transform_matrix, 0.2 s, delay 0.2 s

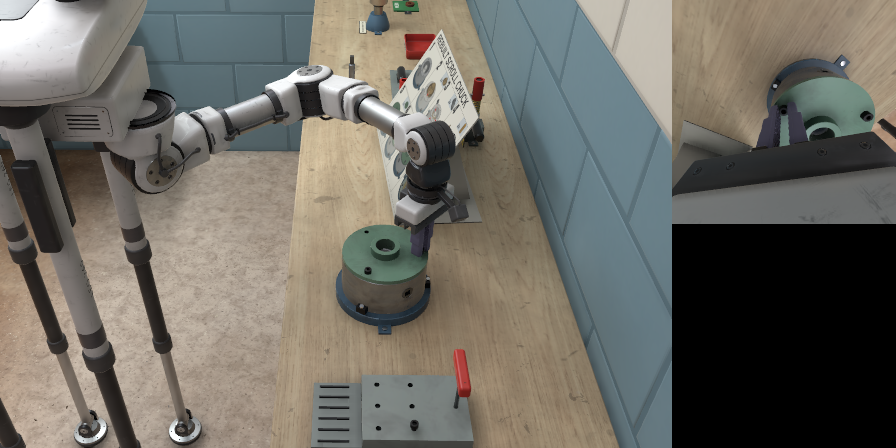R 743 -79 117, 0 0 -100, -66 -75 0, 12. Base. Camera 610 -1055 957, -2 78 -63, 100 2 0
matrix: 0.747 -0.665 0.002 0.743 -0.665 -0.747 0.001 -0.079 0.001 -0.002 -1.000 0.117; gripper: 0.012
base: 0.000 0.000 0.000

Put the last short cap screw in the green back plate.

matrix: 0.709 -0.706 0.001 0.742 -0.706 -0.709 0.001 -0.079 0.000 -0.002 -1.000 0.116; gripper: 0.027
